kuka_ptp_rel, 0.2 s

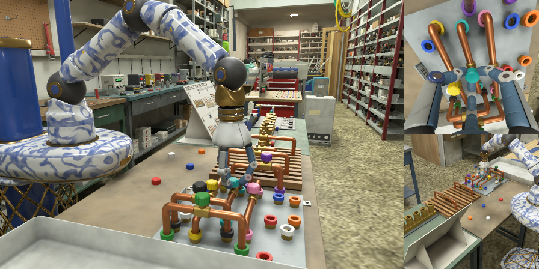R joints -4 47 -22 81 21 53 21, 610 -93 63, 4 0 -100, 71 -70 4, 22, tips 0 -18 146, 17 10 146, -16 10 146. Torso joints 591. Base. Camera 738 -719 338, -30 92 -24, 95 31 -1

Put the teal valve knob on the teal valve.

PTP_REL {A1 0.06, A2 0.14, A3 0.01, A4 -0.35, A5 -0.01, A6 0.20, A7 0.05}
GRIP(23.8)
SET_thumb({thumb_x 0.0, thumb_y -2.2, thumb_z 0.1})
SET_index({index_x 2.1, index_y 0.1, index_z 0.1})
SET_middle({middle_x -1.2, middle_y 1.0, middle_z -0.9})
